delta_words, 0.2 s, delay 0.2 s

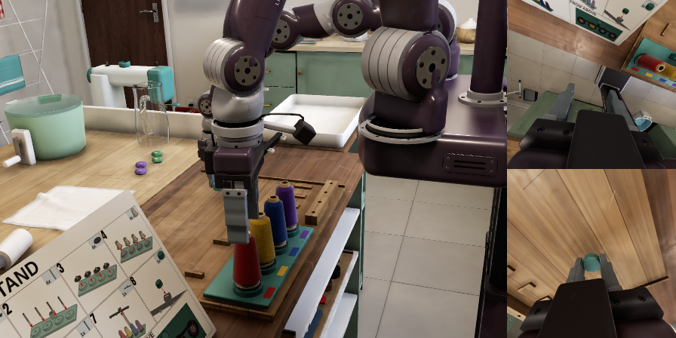R -119 600 1379, 1 100 0, -75 0 66, 31. L -30 369 708, 0 100 1, 19 -1 98, 62. Base. Camera 650, -2 38 93, 100 4 0

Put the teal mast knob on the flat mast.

R up 5 tipaway 0 close 10 L right 0 B500500500
